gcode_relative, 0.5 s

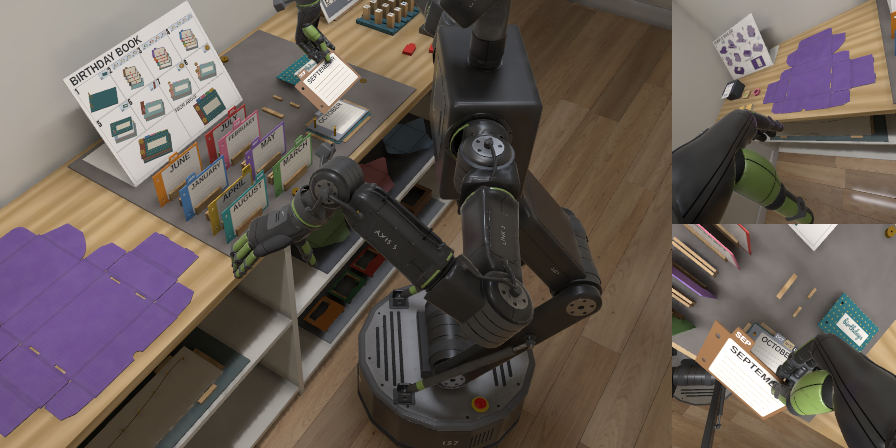R 339 -357 1002, -63 38 -68, 56 -39 -73, 0, tips 18 43 123, 22 55 126, 5 52 125, -12 50 121, -28 51 109. L 402 390 1098, 0 -1 -100, -100 0 0, 96, tips 15 12 123, 21 -106 124, 4 -106 125, -13 -107 122, -28 -104 102. Base. Camera 274 1145 1990, 2 -69 -73, -100 -2 -2

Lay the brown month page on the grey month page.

T1 G91 G1 X-10.1 Y-39.9 Z-85.3 A12.6 B24.4 C-1.0 S0.0
T1 M100 (thumb) -1.5 -0.5 0.2
T1 M100 (index) 0.1 0.9 0.2
T1 M100 (middle) -0.5 1.7 0.5
T2 G91 G1 X0.7 Y-0.4 Z-0.1
